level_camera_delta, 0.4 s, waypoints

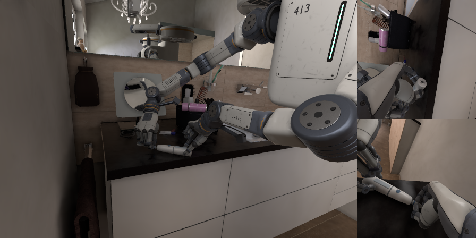R -83 282 637, 12 99 -8, -20 -5 -98, 0, tips 17 36 106, 19 55 109, 6 45 63, -10 43 56, -22 41 51. L 46 270 617, -55 83 8, -14 1 -99, 22, tips 16 -28 124, 24 -65 125, 7 -64 125, -10 -43 56, -22 -42 51. Camera 293, 1 25 97, 100 -6 0

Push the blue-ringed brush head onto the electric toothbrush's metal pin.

R518502497500499499500t505519489i504481486m500500500r500500500l500500500 L488501500500500501485t502466486i497518494m499516494r500500500l500500500
